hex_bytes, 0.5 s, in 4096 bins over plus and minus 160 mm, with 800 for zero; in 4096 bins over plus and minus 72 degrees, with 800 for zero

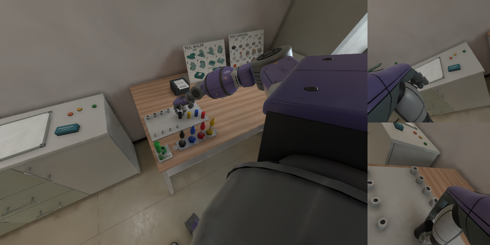R -24 541 526, 0 100 0, -87 0 49, 10, tips 15 28 125, 15 64 126, 7 43 74, -10 40 66. L -469 134 18, 0 100 0, 71 0 -71, 96, tips 15 12 123, 21 -106 124, 4 -106 125, -13 -107 122. Base. Head -45 50. Camera 579, 0 77 64, 100 0 0

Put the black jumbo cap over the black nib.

83B7D8761800800800FFF8168977C481A77A7C78018027C78008017BE800800800800800800000800800800800800800800800800800800800800800800800800
